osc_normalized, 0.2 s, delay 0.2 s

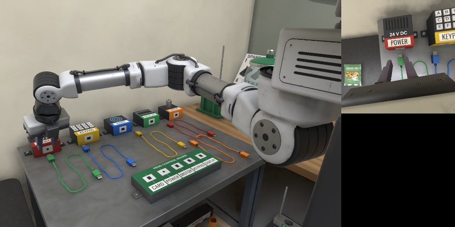R 830 286 914, 43 4 -90, 11 -99 1, 32. Base. Camera 75 409 1286, 72 -59 -36, -62 -78 3

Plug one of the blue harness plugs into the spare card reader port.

[-0.007, -0.005, -0.042, -0.007, -0.014, -0.049, 0.42, 0.000, 0.000, 0.000]
